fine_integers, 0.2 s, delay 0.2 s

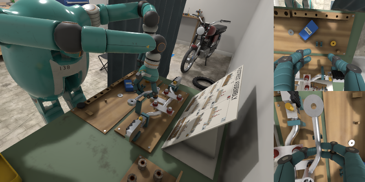R 513 82 940, -5 -14 -99, -100 6 4, 6, tips 0 -13 129, 12 10 130, -12 9 129. L 411 264 993, 1 0 -100, -1 100 0, 43, tips 0 31 145, 12 -30 146, -12 -30 146. Base. Camera 763 -406 1346, -41 71 -57, 83 55 9
51340,8196,93981,20631,-21815,1024,558,0,-1305,12869,1152,1024,13017,-1151,902,12947,41058,26376,99279,-199,31363,-40,4336,0,3075,14540,1152,-2957,14606,-1151,-2984,14643,0,0,0

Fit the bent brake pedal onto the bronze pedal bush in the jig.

51380,8172,92643,20843,-22043,649,0,0,750,11421,1151,-859,11791,-1152,-875,11776,41037,26364,99300,-197,31360,-38,4306,0,3051,14501,1151,-2969,14599,-1152,-2996,14636,5,6,0
